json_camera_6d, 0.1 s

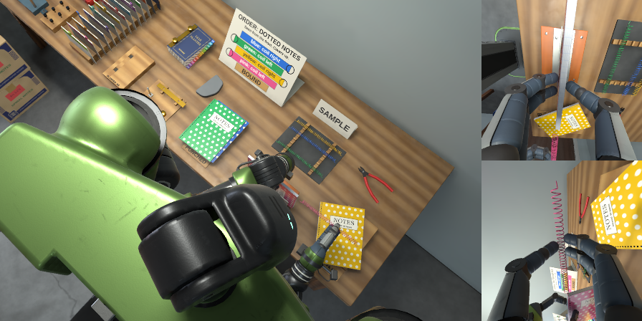R 275 202 1165, 63 -61 48, -12 53 84, 7, tips 0 -13 144, 12 12 146, -12 11 146. L 113 62 1239, 1 35 94, 67 -70 26, 11, tips 0 14 144, 12 -14 146, -12 -14 146. Base. Camera 1336, -1 -35 -94
{"right": {"position": [0.275, 0.202, 1.165], "rotation": [0.764, 0.591, -0.259, -0.125, 0.529, 0.839], "gripper": 0.007, "thumb": [0.000, -0.013, 0.144], "index": [0.012, 0.012, 0.146], "middle": [-0.012, 0.011, 0.146]}, "left": {"position": [0.113, 0.062, 1.239], "rotation": [-0.746, -0.623, 0.236, 0.666, -0.701, 0.255], "gripper": 0.011, "thumb": [0.000, 0.014, 0.144], "index": [0.012, -0.014, 0.146], "middle": [-0.012, -0.014, 0.146]}, "base": [0.000, 0.000, 0.000]}

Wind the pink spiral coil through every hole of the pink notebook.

{"right": {"position": [0.275, 0.202, 1.166], "rotation": [0.764, 0.591, -0.259, -0.125, 0.529, 0.839], "gripper": 0.000, "thumb": [0.000, -0.005, 0.141], "index": [0.012, 0.003, 0.143], "middle": [-0.012, 0.003, 0.143]}, "left": {"position": [0.113, 0.062, 1.239], "rotation": [-0.746, -0.623, 0.236, 0.666, -0.701, 0.255], "gripper": 0.025, "thumb": [0.000, 0.021, 0.145], "index": [0.012, -0.021, 0.146], "middle": [-0.012, -0.021, 0.146]}, "base": [0.000, 0.000, 0.000]}
